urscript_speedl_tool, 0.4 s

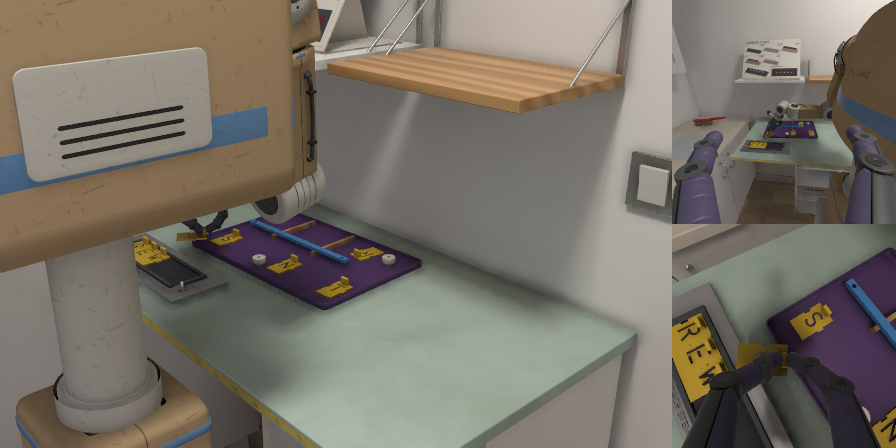R -261 552 1376, -7 87 49, 99 -1 16, 1, tips 0 -9 146, 0 9 146. L -618 169 828, 67 7 74, 74 -2 -67, 126, tips 0 75 146, 0 -74 147. Base. Camera 614, 0 37 93, 100 1 0

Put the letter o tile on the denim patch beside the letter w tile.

speedl(in_tool([-0.087, -0.120, -0.022, 0.54, 0.00, -0.96]), a=5) # right
rq_move(255) # right
set_thumb([0.000, 0.000, 0.000]) # right
set_index([0.000, 0.000, 0.000]) # right
speedl(in_tool([0.000, 0.000, -0.001, 0.00, 0.00, 0.00]), a=5) # left
rq_move(0) # left
set_thumb([0.000, 0.000, 0.000]) # left
set_index([0.000, 0.000, 0.000]) # left
set_base([0.000, 0.000, 0.000])
